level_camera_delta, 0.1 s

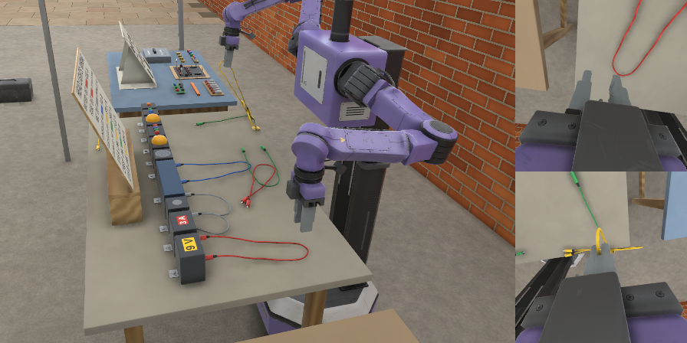R -103 520 1923, -11 99 -3, -30 0 95, 3. L 140 621 906, 0 100 0, -30 0 95, 30. Base. Camera 1569, 2 47 88, 100 -5 0

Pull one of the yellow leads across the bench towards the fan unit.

R475468465498500504497 L500500500 B500500500
